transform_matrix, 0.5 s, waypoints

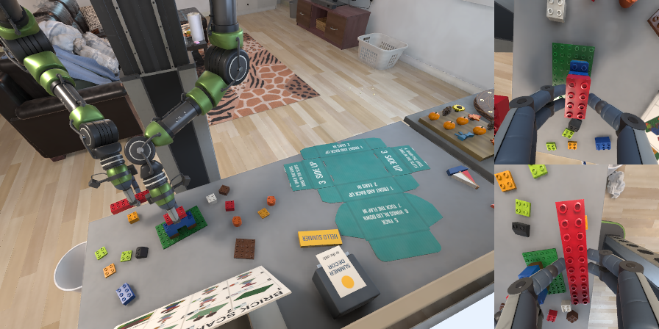R 204 -180 116, 0 -1 -100, -98 -19 0, 26, tips 0 -22 145, 12 21 146, -12 21 146. L 304 -64 105, -3 0 -100, 97 24 -2, 26, tips 0 22 145, 12 -21 146, -12 -21 146. Base. Camera 757 78 735, -67 16 -73, 29 95 -6
right matrix: 0.189 -0.982 0.003 0.204 -0.982 -0.189 -0.007 -0.180 0.008 -0.001 -1.000 0.116; gripper: 0.026; thumb: 0.000 -0.022 0.145; index: 0.012 0.021 0.146; middle: -0.012 0.021 0.146
left matrix: -0.244 0.969 -0.027 0.304 0.970 0.245 0.005 -0.064 0.011 -0.025 -1.000 0.105; gripper: 0.026; thumb: 0.000 0.022 0.145; index: 0.012 -0.021 0.146; middle: -0.012 -0.021 0.146
base: 0.000 0.000 0.000

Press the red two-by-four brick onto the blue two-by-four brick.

right matrix: 0.189 -0.982 0.002 0.204 -0.982 -0.189 -0.007 -0.180 0.007 -0.001 -1.000 0.116; gripper: 0.011; thumb: 0.000 -0.007 0.140; index: 0.012 0.010 0.143; middle: -0.012 0.010 0.142
left matrix: -0.244 0.969 -0.028 0.304 0.970 0.245 0.006 -0.062 0.013 -0.026 -1.000 0.092; gripper: 0.011; thumb: 0.000 0.004 0.137; index: 0.012 -0.008 0.141; middle: -0.012 -0.008 0.142
